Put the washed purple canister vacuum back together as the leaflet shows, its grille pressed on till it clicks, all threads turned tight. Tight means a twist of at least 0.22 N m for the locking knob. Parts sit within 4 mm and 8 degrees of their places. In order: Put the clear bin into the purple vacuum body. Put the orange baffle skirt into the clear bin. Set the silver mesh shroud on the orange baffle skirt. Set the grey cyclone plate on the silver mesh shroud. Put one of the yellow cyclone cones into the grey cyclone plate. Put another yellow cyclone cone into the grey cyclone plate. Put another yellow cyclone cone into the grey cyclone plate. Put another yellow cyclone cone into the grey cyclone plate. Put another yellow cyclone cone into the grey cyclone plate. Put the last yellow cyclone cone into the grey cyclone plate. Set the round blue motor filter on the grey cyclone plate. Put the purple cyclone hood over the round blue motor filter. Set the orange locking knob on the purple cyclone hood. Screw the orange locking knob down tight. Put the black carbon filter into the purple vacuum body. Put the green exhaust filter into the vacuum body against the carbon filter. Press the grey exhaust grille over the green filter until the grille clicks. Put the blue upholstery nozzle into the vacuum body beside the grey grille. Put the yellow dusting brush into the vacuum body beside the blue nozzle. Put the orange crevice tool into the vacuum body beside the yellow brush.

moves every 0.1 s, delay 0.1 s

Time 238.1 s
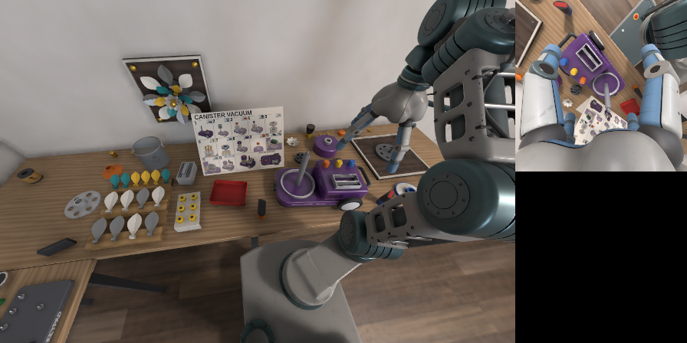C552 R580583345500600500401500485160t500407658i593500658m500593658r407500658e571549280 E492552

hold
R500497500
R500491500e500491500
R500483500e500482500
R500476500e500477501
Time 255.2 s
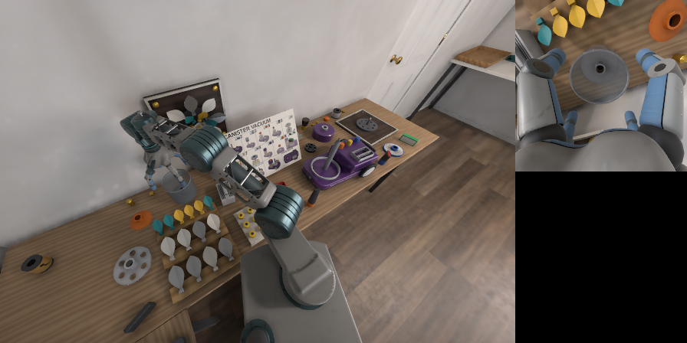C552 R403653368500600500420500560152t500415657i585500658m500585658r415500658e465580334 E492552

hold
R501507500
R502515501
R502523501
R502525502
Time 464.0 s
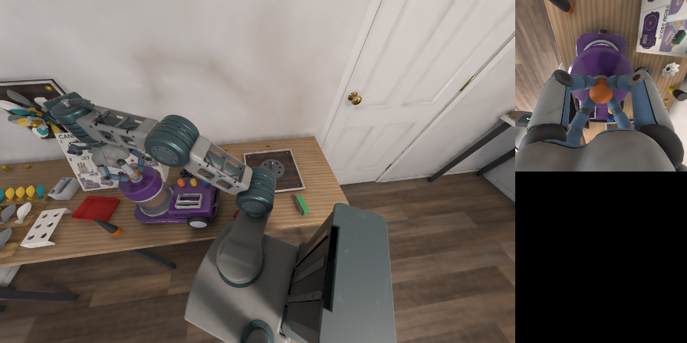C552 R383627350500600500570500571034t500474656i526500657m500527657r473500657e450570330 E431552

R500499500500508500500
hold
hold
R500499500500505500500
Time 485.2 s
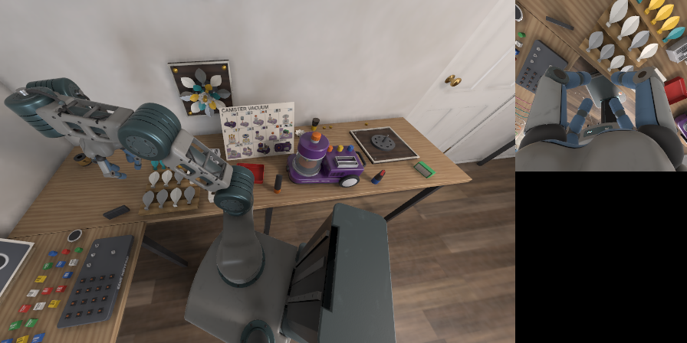C552 R383618350500600500600500510053t500464657i536500658m500536657r464500657e442561328 E431552

R495503499t500505500i495500500m500496500r505500500 B500500500
R488508498500499500500
R477518496500495500500t500505500i494500500m500496500
R469526494500488500500t500503500m500496500r504500500
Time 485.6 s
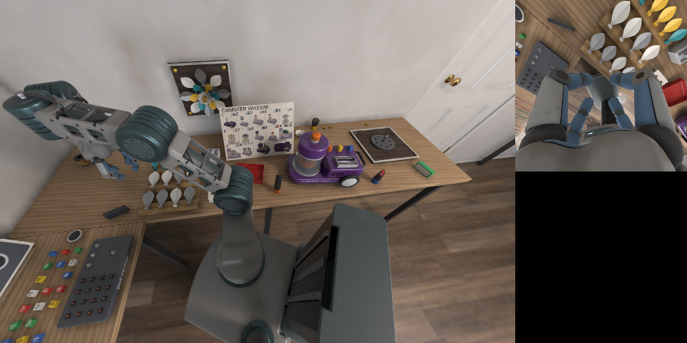C552 R378621349500600500599500513045t500469657i532500658m500533657r468500657e437565328 E431552

R465531493500479500500t500505498i492500497m500493498r507500498
R464532493500471501500t500501500i499500500m500498500r502500500
R466531494500467501500t500506498i491500497m500492497r508500497
R467530494500466501500t500499501i503500501m500501501r498500501
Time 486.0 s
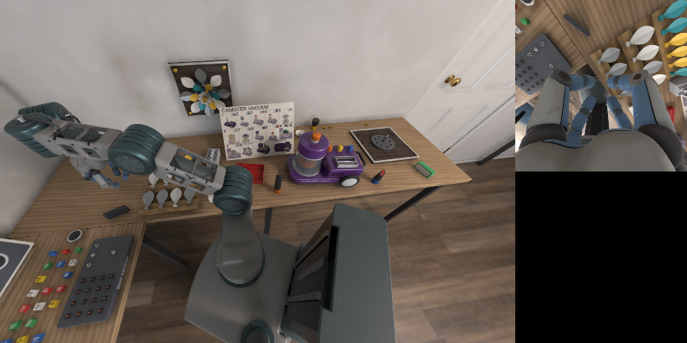C552 R364635346501600500587499548036t500472657i527500656m500528656r473500656e426578327 E431552

R467530494500466501500t500498501i503500501
R467530494500466501500
R467531494500466501500
R466532494500467501500
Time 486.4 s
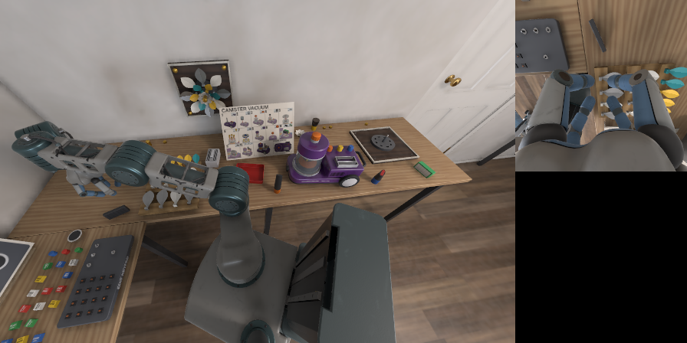C552 R350647343501600500554499584039t500471657i529500657m500529657r471500657e415590327 E431552

R464537494500472501500
R464541494499479501500
R470541495499488501500
R478538496500495501500
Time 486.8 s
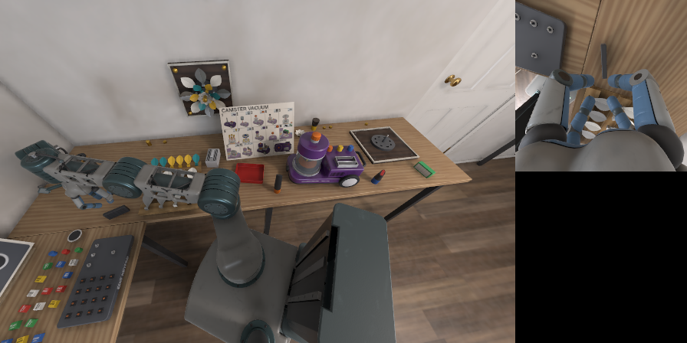C552 R336664341501600500526500597039t500471657i529500657m500529657r471500657e404607326 E431552

R488529498
R495520500
R499511501500500501500
hold
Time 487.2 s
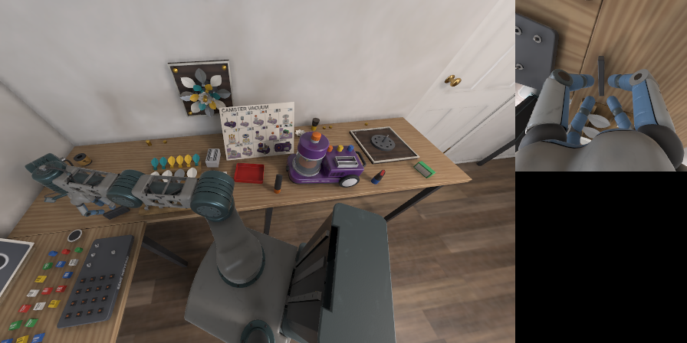C552 R333673340500600500525500597039t500471657i529500657m500529657r471500657e401617325 E431552

hold
R500500500
hold
hold
R500507500
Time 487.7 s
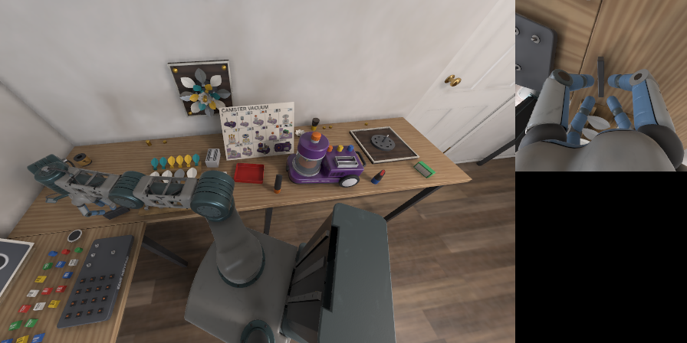C552 R333673340500600500525500597039t500471657i529500657m500529657r471500657e401617325 E431552

R499514501
R498515501e505513508
R500512500e512505516
R503511500e510501516
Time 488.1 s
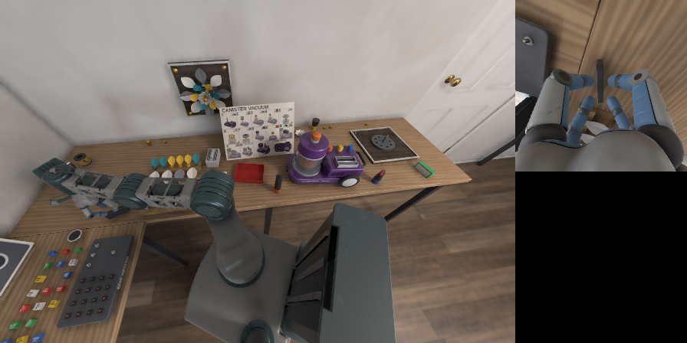C552 R332679341501600501525499597039t500471657i529500657m500529657r471500657e403620329 E431552

R501510500e505504509
R498512499e503503503
R499511500e501497501
R501510501e501498502
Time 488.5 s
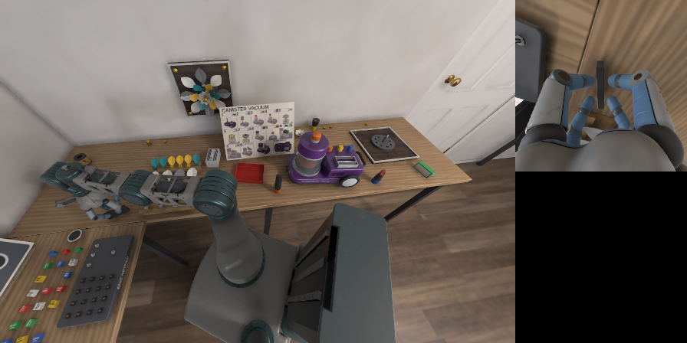C552 R332685340500600500525500597039t500471657i529500657m500529657r471500657e403622330 E431552

R500508500e502499501
hold
hold
hold
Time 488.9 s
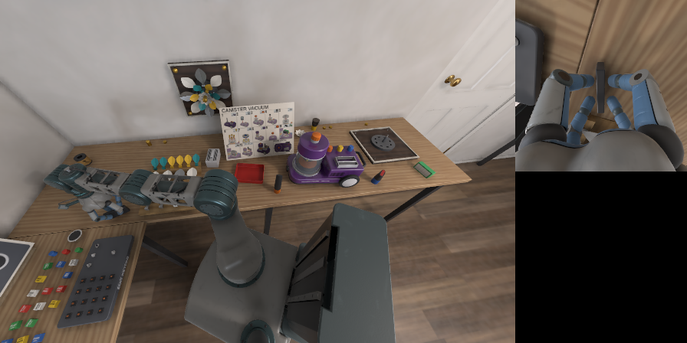C552 R332686340500600500525500597039t500471657i529500657m500529657r471500657e404621330 E431552

Rt500504500i497500500m500497500r503500500
Rt500505500i495500500m500496500r505500500
Rt500505500m500496500
Rt500505500i495500500m500496500r505500500
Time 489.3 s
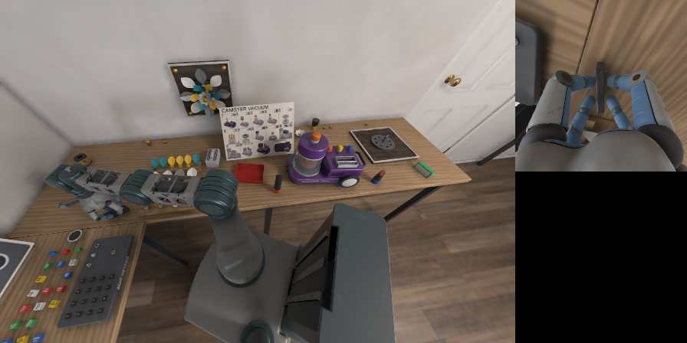C552 R332686340500600500525500597032t500475658i525500657m500526657r474500657e404621330 E431552

Rt500505500i495500500m500496500r505500500
Rt500505500i495500500m500496500r505500500
Rt500505500i495500500m500496500r505500500
Rt500502499i498500499m500499499r501500499
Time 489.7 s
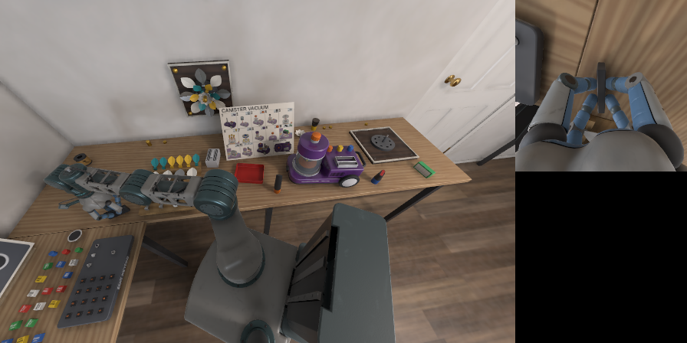C552 R332686340500600500525500597024t500480658i522500658m500522658r479500658e404621330 E431552

Rt500506497i491500496m500492496r508500496
Rt500510495i484500492m500485493r514500493
Rt500512494i481500490m500482491r518500491
R500493500m500484492r516500492
R500484500e500482501
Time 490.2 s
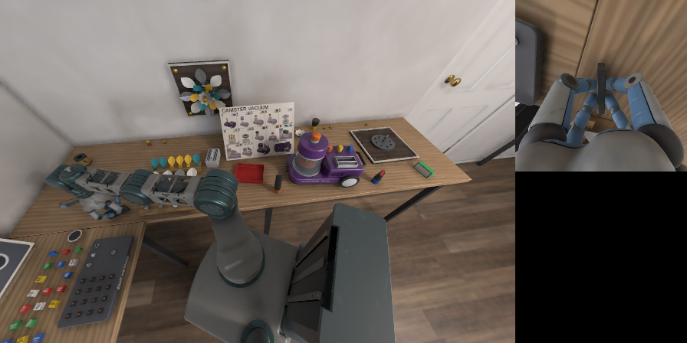C552 R332686340500600500525500597020t500481657i520500657m500520656r481500657e404621330 E431552

R506471502i483500491
R515459505
R527453510e527452508
R539454514
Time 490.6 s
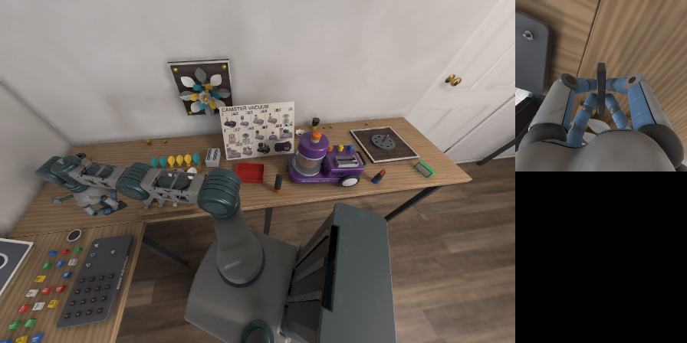C552 R336672342500600500525500597020t500481657i520500657m500520656r481500657e410606332 E431552

R549458517e547452511
R553465519
R556470519500501499500
R558474518500502499500
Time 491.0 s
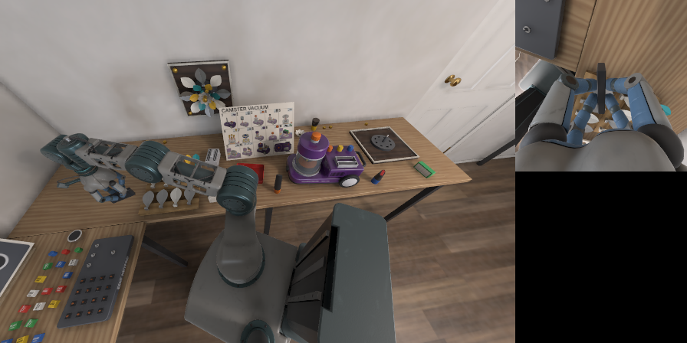C552 R357656349499600500525500597020t500481657i520500657m500520656r481500657e431590336 E431552

R559477518499502499500
R560479519499503499500e553480502
R561481519499503499500e553483499
R562483518500503499500e552481493
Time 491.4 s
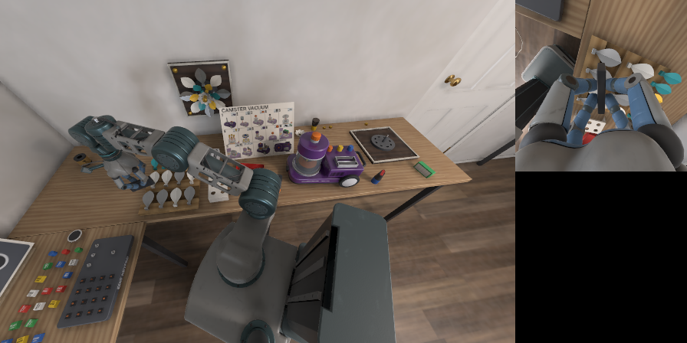C552 R381646357499600500529500596020t500481657i520500657m500520656r481500657e454581336 E431552

R563485518500504499500
R563486518500505499500
R563487517499504499500
R563487516499504499500
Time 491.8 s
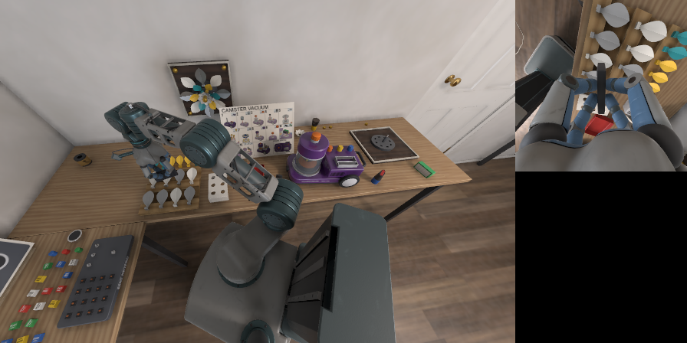C552 R408640365499600501534500594020t500481657i520500657m500520656r481500657e475571332 E431552

R563488516500505499500
R563489516500505499500e541476488
R563490515499505499500e541474490
R564490515499505499500e540474491
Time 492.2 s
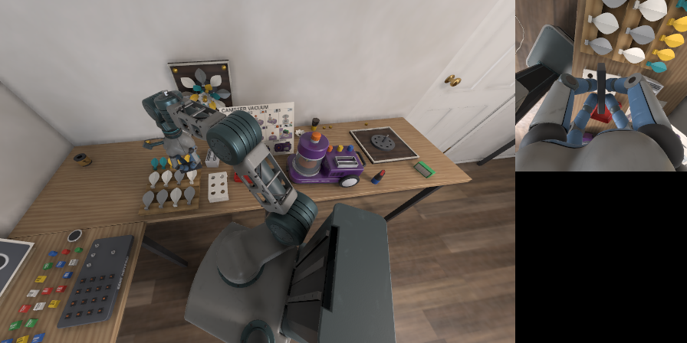C552 R434635371499600500540500592020t500481657i520500657m500520656r481500657e493561327 E431552

R564490514500504499500e537476490
R564490513500504499500e535480488
R564490513500505499500e531485488
R564491513500505500500e528489487
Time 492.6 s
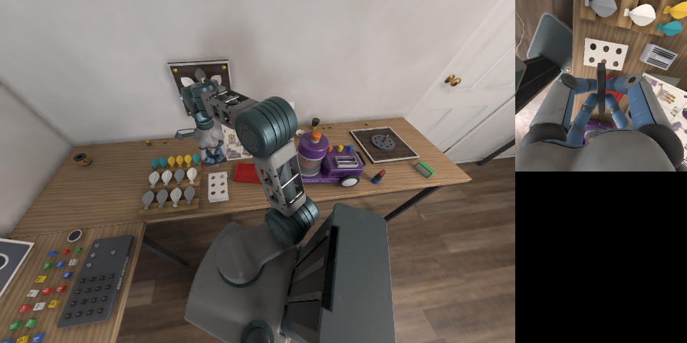C552 R462631377499600500546500589020t500481657i520500657m500520656r481500657e509552321 E431552

R500500500500500500500e500500500
hold
hold
hold
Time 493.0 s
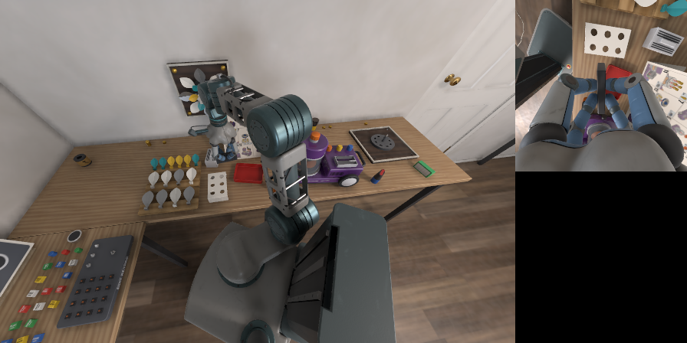C552 R466630378500600500547500588020t500481657i520500657m500520656r481500657e510552321 E431552

hold
R498499500
R498495500
R500489500500500499500
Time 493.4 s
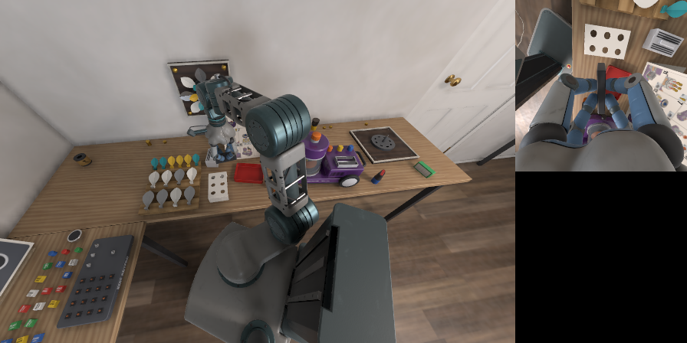C552 R465630378500600500547500588020t500481657i520500657m500520656r481500657e509552321 E431552

R500483500
R500479500
R500482500
R500488500
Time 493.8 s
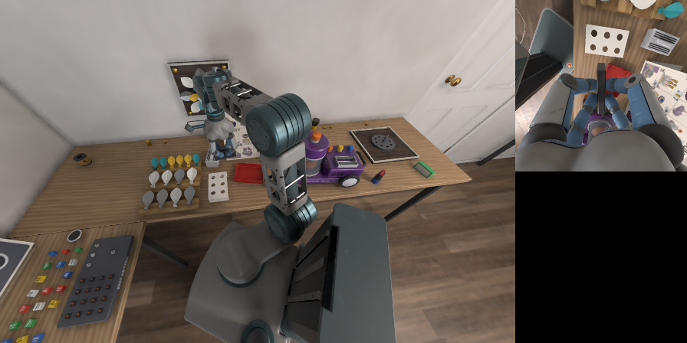C552 R465622378500600500547500588020t500481657i520500657m500520656r481500657e509551321 E431552

R499494500
hold
hold
R500500500
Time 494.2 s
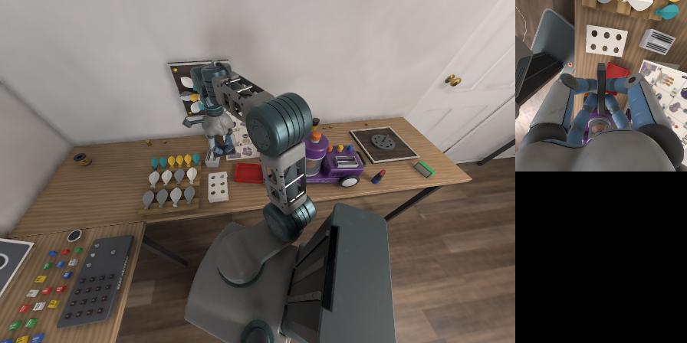C552 R465620378500600500547500588020t500481657i520500657m500520656r481500657e509551321 E431552

hold
Ri482499491m501485493 B496500506
B489500517
B482499530
B475499541
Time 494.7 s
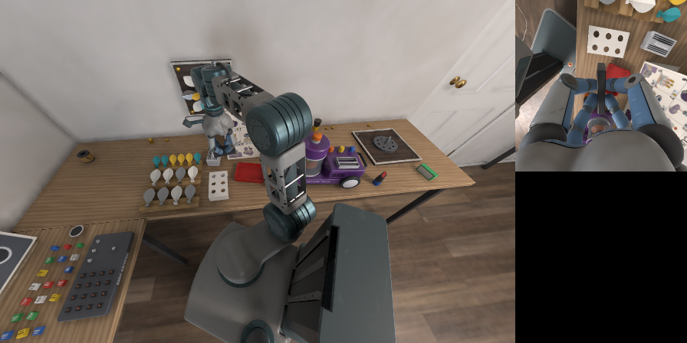C552 R465620378500600500547500588020t500481657i520500657m500520656r481500657e509551321 E431552

R499500500m501485493 B468499550
Ri482499491m501485493 B462498558
Ri482499491m501485493 B458497567
Ri482499491m501485493 B455497571
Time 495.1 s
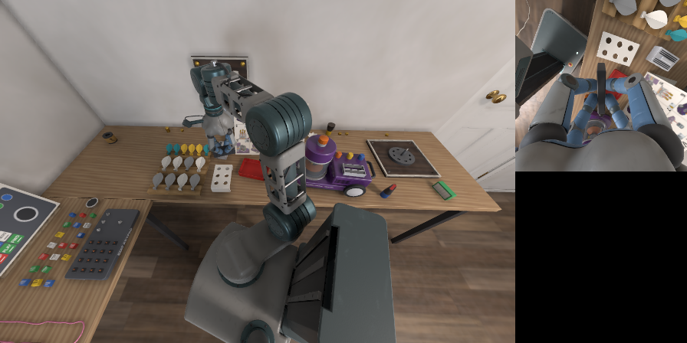C552 R465620378500600500547500588020t500481657i520500657m500520656r481500657e509551321 E431552

Ri482499491m501485493 B453497573
Ri482499491m501485493 B451497575
Ri482499491m501485493 B451496577
R500500500m501485492r515499492 B453496575
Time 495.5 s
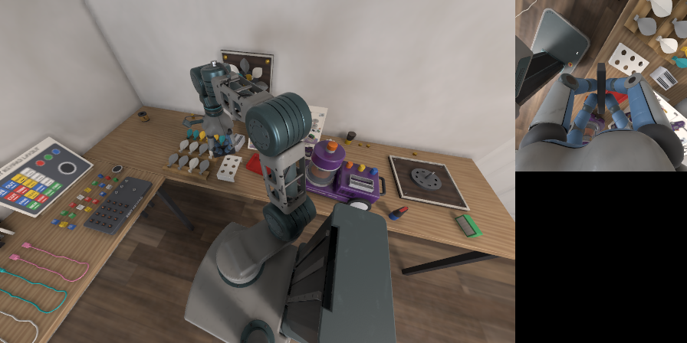C552 R465620378500600500547500588020t500481657i520500657m500520656r481500657e509551321 E431552

R499500500m501485492r515499492 B456497569
Ri482499491m501485493 B460497561
Ri482499491m502485493 B464498556
Ri482499491m502485493r515499493 B469498548
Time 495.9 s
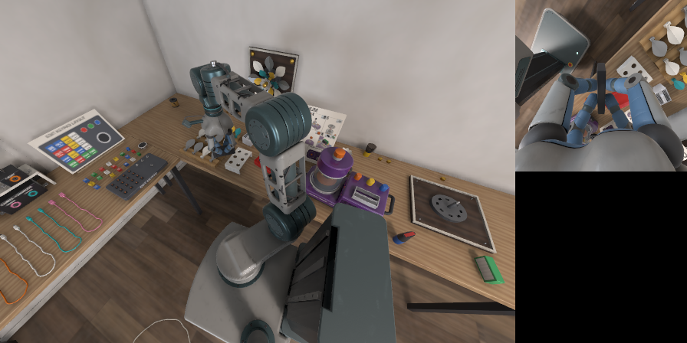C552 R465620378500600500547500588020t500481657i520500657m500520656r481500656e509551321 E431552

Ri482499491m502485493r515499493 B476499536
R501500501i482499491m502485493r515499493 B484499525
R500500501i482499490m502485492r515499492 B491499514
Ri482499490m502485492r515499492 B496499504
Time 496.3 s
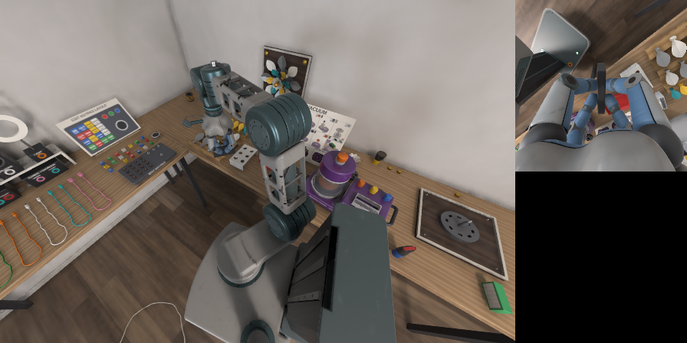C552 R465620378500600500547500588020t500481657i520500657m500520656r481500657e509551321 E431552

R500500500i482499490m502485492r515499492 B493499492
Ri482499491m502485493r515499493 B486500479
Ri482499491m502485493r515499493 B477500464
R503499500i482499491m502485493r515499493 B470501451
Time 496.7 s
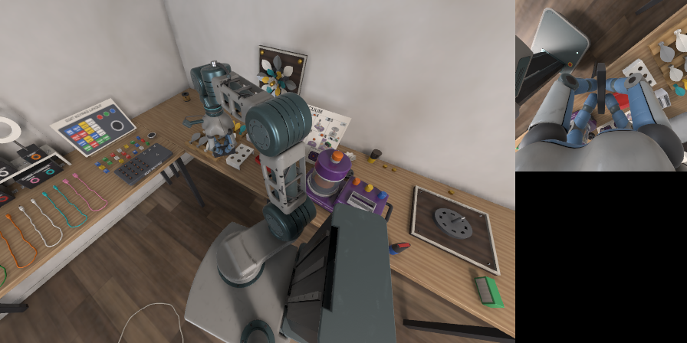C552 R465620378501600500547500588020t500481657i520500657m500520656r481500657e509551321 E431552

Ri482499491m502485493r515499493 B464501441
Ri482499490m502485492r515499492 B458502432
Ri482499491m502485493r515499492 B453503425
Ri482499491m502485493r515499492 B450504420
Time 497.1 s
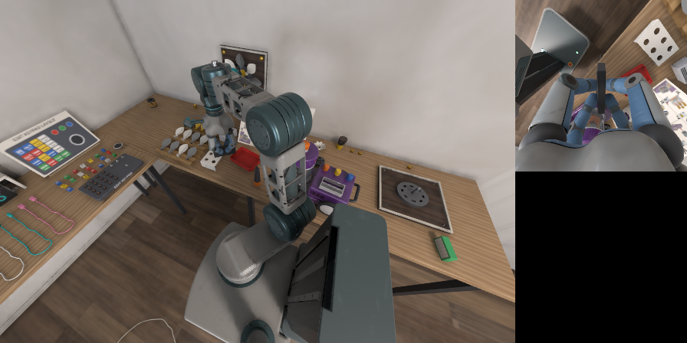C552 R465620378501600500547500588020t500481657i520500657m500520656r481500657e510551321 E431552

Ri482499491m502485493r515499493 B449504419
Ri482499490m502485492r515499492 B449504419
Ri482499490m502485492r515499492 B449505421
Ri482499490m502485492r515499492 B451504425
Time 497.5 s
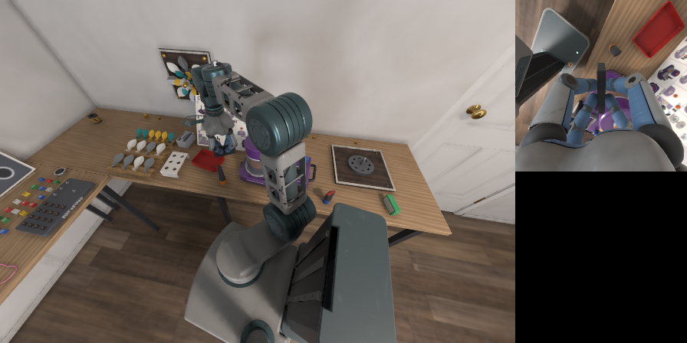C552 R465620378500600500547500588020t500481657i520500657m500520656r481500657e509551321 E431552

Ri482499491m502485493r515499493 B455504433
Ri482499491m502485493r515499493 B461503441
Ri482499491m502485493r515499493 B467503451
Ri482499491m502485493r515499492 B473502463
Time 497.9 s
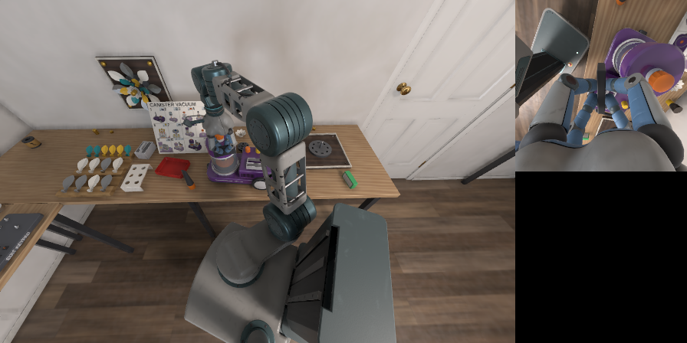C552 R465620378500600500547500588020t500481657i520500657m500520656r481500657e509551321 E431552

Ri482499491m502485493r515499492 B480502474
Ri482499491m502485493r515499492 B489502486
R497500500i482499490m502485492r515499492
Ri482499490m502485492r515499492
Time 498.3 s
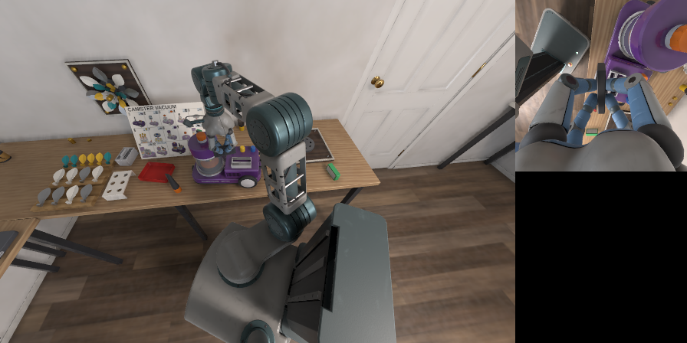C552 R465620378500600500547500588020t500481657i520500657m500520656r481500657e509551321 E431552

Ri482499490m502485492r515499492
Ri482499491m502485493r515499493
Ri482499491m502485493r515499493
R500500500i482499491m502485493r515499493
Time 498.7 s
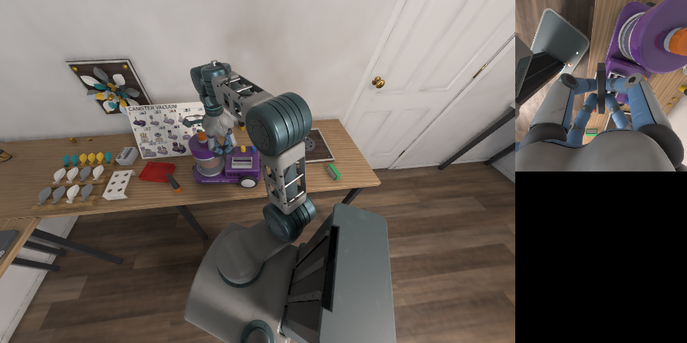C552 R465620378500600500547500588020t500481657i520500657m500520656r481500657e509551321 E431552

Ri482499491m502485493r515499492
Ri482499491m502485493r515499492
Ri482499491m502485493r515499492
Ri482499490m502485492r515499492
Ri482499490m502485492r515499492 B500500500
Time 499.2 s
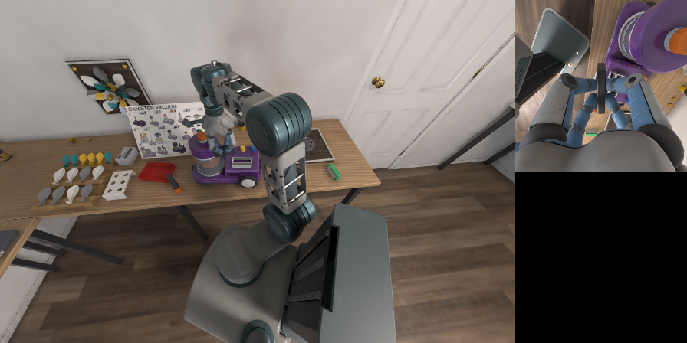C552 R465620378500600500547500588020t500481657i520500657m500520656r481500657e509551321 E431552

R503502502i482499490m502485492r515499492
R506505505i482499491m502485493r515499493
R512514510500505500500i482499491m502485493r515499493
R517523514500511500500i482499491m502485493r515499493
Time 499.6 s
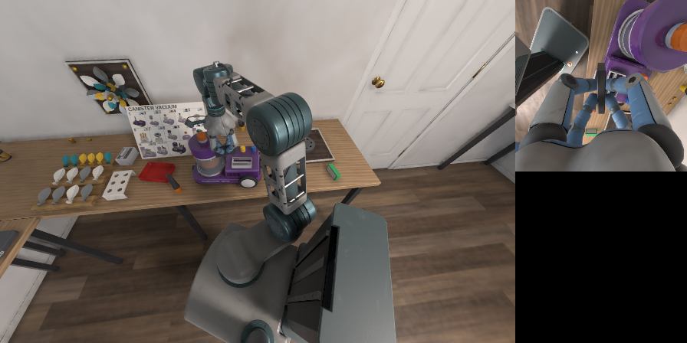C552 R468623380500600500549500587020t500481657i520500657m500520656r481500657e510551322 E431552

R522532518500517500500i482499491m502485493r515499492
R524538520500521500500i482499491m502485493r515499492
R522537518500516500500i482499491m502485493r515499492
R518532514501508500500i482499490m502485492r515499492
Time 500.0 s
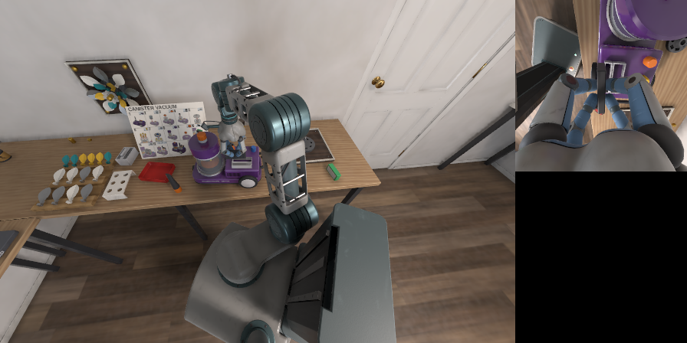C552 R477638387500600499569500572020t500481657i520500657m500520656r481500657e510554327 E431552

R500500500500500500500i482499490m502485492r515499492
Ri482499490m502485492r515499492
Ri482499491m502485493r515499493
Ri482499491m502485493r515499493
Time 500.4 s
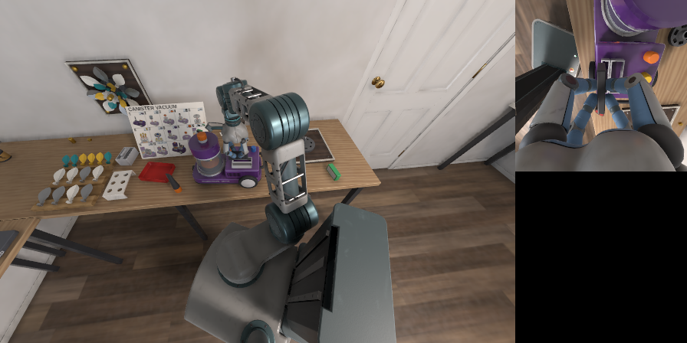C552 R477638388500600499569500572020t500481657i520500657m500520656r481500657e510554327 E431552

Ri482499491m502485493r515499493
Ri482499491m503485493r515499492
Ri482499490m503485492r515499492
Ri482499490m503485492r515499492
Ri482499491m503485493r515499493
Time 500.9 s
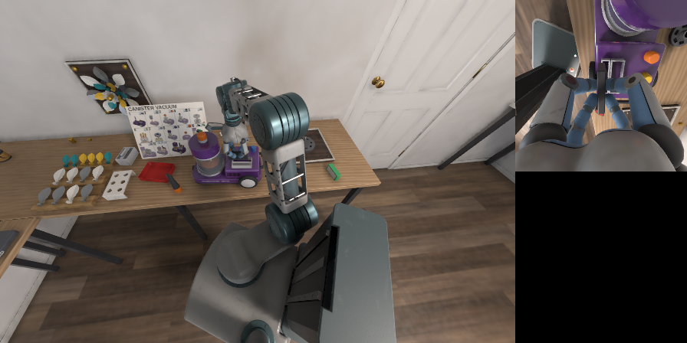C552 R477638388500600499569500572020t500481657i520500657m500520656r481500657e510554327 E431552

Ri482499491m503485493r515499493
Ri482499491m503485493r515498493e495488501
Ri482499491m503485493r515498492
Ri482499491m503485493r515498492
Ri482498490m503485492r515498492
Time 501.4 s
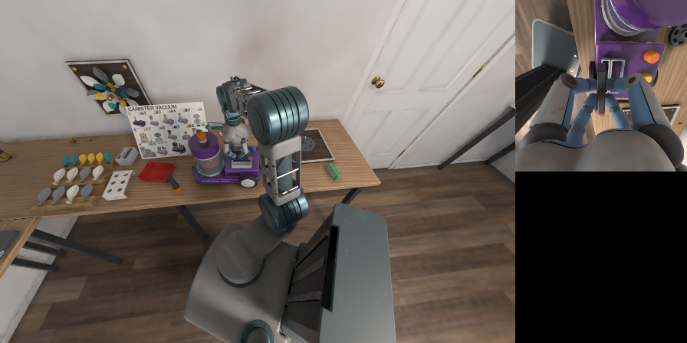C552 R477638387500600499569500572020t500481657i520500657m500520656r481500657e509551327 E431552

Ri482498490m503485492r515498492
Ri482498490m503485492r515498492
Ri482498491m503485493r515498493
Ri482498491m503486493r515498493
